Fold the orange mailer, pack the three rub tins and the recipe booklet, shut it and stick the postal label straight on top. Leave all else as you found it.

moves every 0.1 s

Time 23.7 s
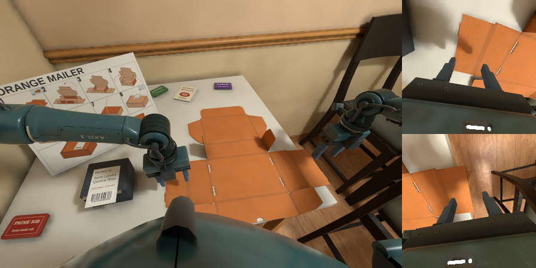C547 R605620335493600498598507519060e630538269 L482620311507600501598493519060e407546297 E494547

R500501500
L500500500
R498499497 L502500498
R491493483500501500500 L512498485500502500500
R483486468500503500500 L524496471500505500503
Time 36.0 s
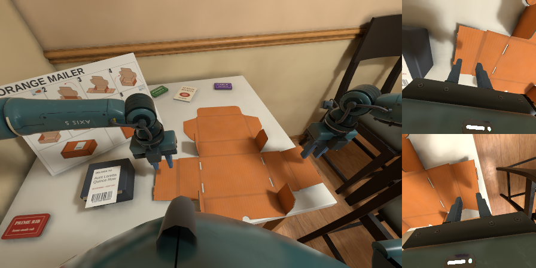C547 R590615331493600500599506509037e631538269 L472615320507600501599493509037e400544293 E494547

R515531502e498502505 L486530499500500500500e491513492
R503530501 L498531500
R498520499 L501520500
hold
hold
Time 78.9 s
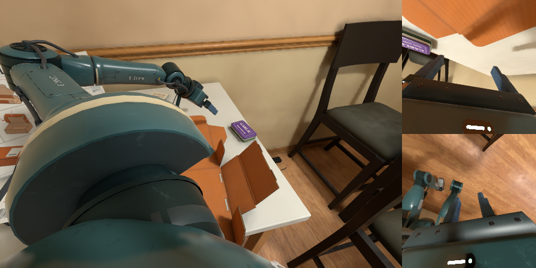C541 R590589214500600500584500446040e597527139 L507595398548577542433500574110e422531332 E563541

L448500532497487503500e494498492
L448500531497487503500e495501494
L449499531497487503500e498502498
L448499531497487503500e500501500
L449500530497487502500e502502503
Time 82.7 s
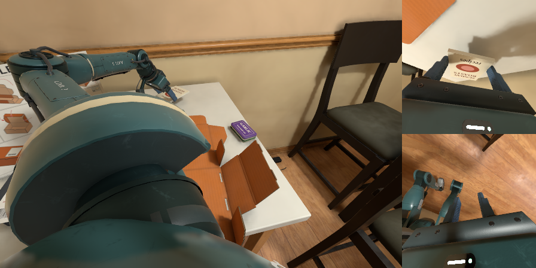C541 R590589214500600500584500446040e597527139 L468597423534587537427500568089e423536333 E563541

L559495477500532500500e509505510
L558496477500532500500e512506513
L558496477500531500500
L557496478500531499500
L558496477499531500500
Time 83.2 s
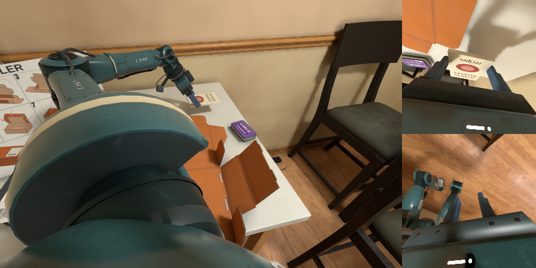C541 R590589214500600500584500446040e597526139 L500595410549587511478500598089e430538341 E563541

L557496477500530500500
L555497477500530500500
L554496477500531500500
L550498475500532500500
L542500471500531500500
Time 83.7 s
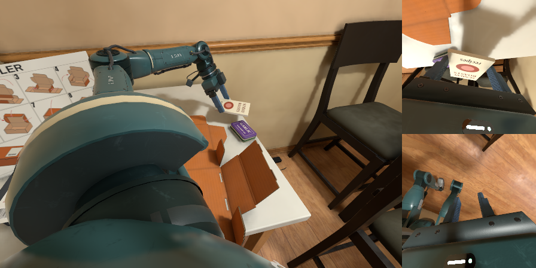C541 R590589214500600500584500446040e597527139 L527593398547587485531500595089e449540353 E563541

L531501467500531499500
L523502464500531499500
L519504463500531500500
L518504462500531500500e524500508
L518504463500531500500e525499507
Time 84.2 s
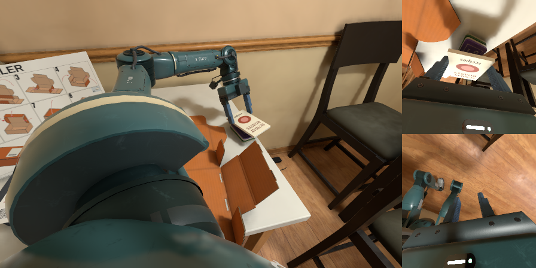C541 R590590214500600500584500446040e597527139 L541596377529587459582500557089e462542357 E563541

L518504462500531500500e526500506
L517505457500530500500e525501505
L515506452500526500500
L511508447500518500500
L507510444500510500500
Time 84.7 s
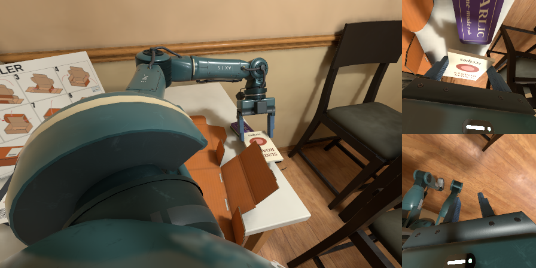C541 R590589214500600500584500446040e597527139 L548599351507587451599500514089e472542359 E563541

L503515450499505500500
L502521460499503500500
L501525478
L501524493
L500515500
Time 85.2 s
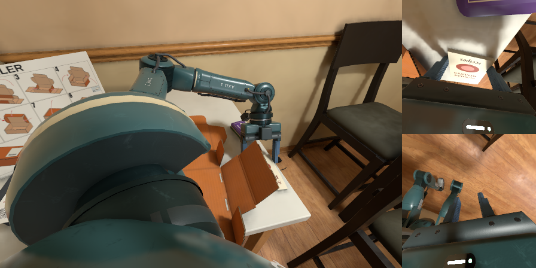C541 R590589214500600500584500446040e597527139 L549610336505586450600500510089e473545359 E563541

hold
hold
hold
L500503500501500500521
L500501500
L500500500
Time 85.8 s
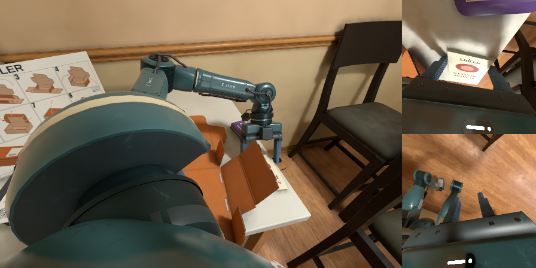C541 R590589214500600500584500446040e597527139 L549609336504587450600501509099e474545359 E563541

L501497501500500499509
L505480507
L511461512502499500491
L523457508505497500500e516486502
L533462501508495501491
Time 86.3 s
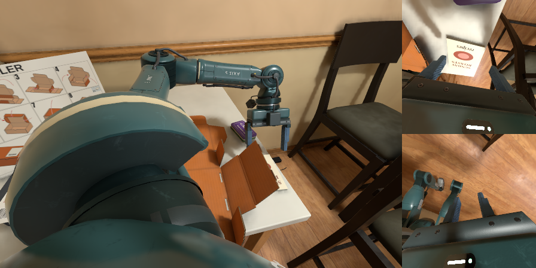C541 R590589214500600500584500446040e597527139 L554597340506588453599500511101e477542359 E563541

L536468490509495502500
L535474479510495502491
L529482467510495502500
L521490458509495501492
L518494454509495501500e531486493
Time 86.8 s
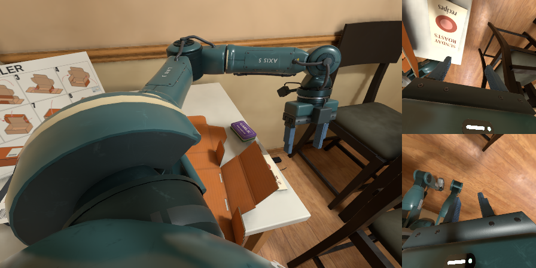C541 R590590214500600500584500446040e597527139 L570585329506595469598501520079e494536358 E563541

L518495453509495502491
L519494452509494503500
L517494454509494503493
L515495458508495502500
L513496465506496501500
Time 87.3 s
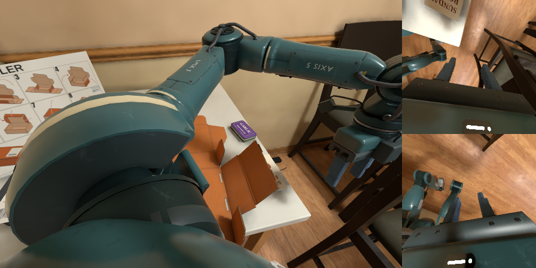C541 R590589214500600500584500446040e597527139 L579582303503599487596501530060e516528350 E563541

L508498479504498501500
hold
hold
hold
hold
hold
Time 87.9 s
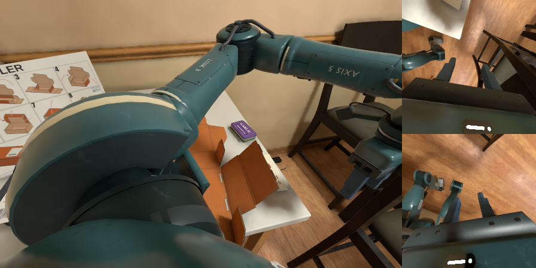C541 R590589214500600500584500446040e597527139 L582581296503600492595500532060e521526346 E563541

R500498500 L500498500
R500492500e500492500 L500492500e499490500
R500484500e500484500 L500484500e499481500
R500478500e500479500 L500477500e500478500
R500474500e500477500 L500474500e500477500
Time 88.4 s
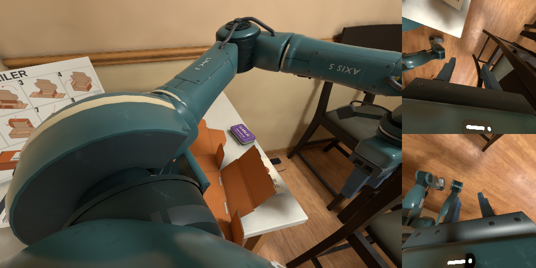C541 R590588214500600500584500446040e597526139 L582580296503600492595500532060e521525346 E563541

R500474500e499477500 L500474500e500477500
R500480500e500480500 L500480500e500480500
R500481500e500481500 L500482500e500481500
R500481500e500480500 L500481500e500480500
R500481500e500480500 L500481500e500481500
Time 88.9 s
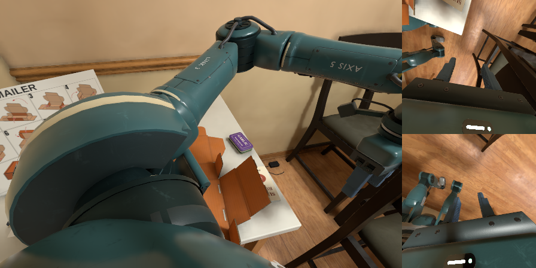C541 R590587214500600500584500446040e597526139 L582579296503600492595500532060e521525346 E563541

R500486500e501482500 L500486500e500483501
R500493500e501489501 L500493500e499489501
hold
hold
hold
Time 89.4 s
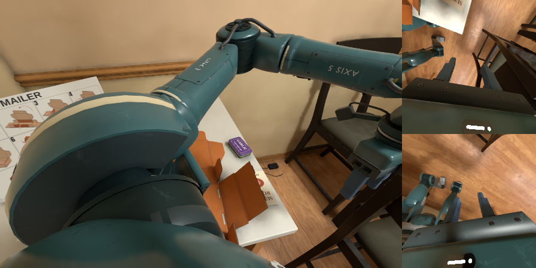C541 R590589214500600500584500446040e597527139 L582581296503600492595500532060e521526346 E563541

hold
L500500500
B499500504
B498500511
B496501520
B494501529
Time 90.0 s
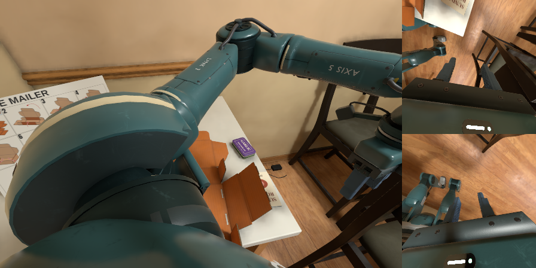C541 R590589214500600500584500446040e597527139 L582581296503600492595500532060e521526346 E563541

B492501536
B491501544
B489501552
B488501558
B487501564
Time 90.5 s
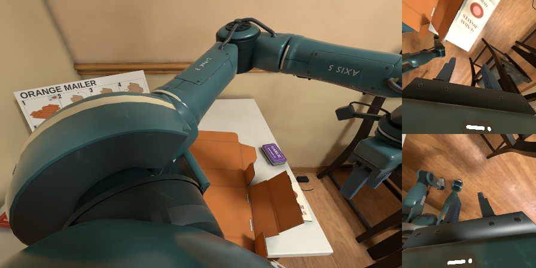C541 R590589214500600500584500446040e597527139 L582581296503600492595500532060e521526346 E563541

B486501569
B484500574
B484501577
B484501578
B483501581
